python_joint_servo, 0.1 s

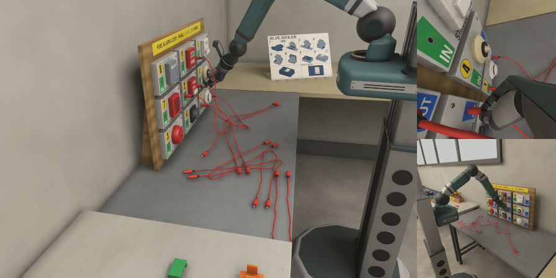R joints 8 51 99 -7 109, 712 -68 1005, 71 47 -52, 4 -77 -64, 0, tips 12 42 122, 16 59 125, 7 45 63. Torso joints 796. Base. Camera 155 1236 1442, 34 -83 -45, -93 -36 -4
arm.servo_j([0.144, 0.887, 1.733, -0.125, 1.905])
arm.gripper.move(0.000)
arm.move_thumb(0.012, 0.042, 0.122)
arm.move_index(0.016, 0.059, 0.125)
arm.move_middle(0.007, 0.045, 0.063)
torso.move(0.796)
base.move(0.000, 0.000, 0.000)

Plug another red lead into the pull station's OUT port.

arm.servo_j([0.134, 0.902, 1.687, -0.109, 1.910])
arm.move_thumb(0.016, 0.044, 0.122)
arm.move_index(0.017, 0.053, 0.124)
arm.move_middle(0.007, 0.044, 0.064)
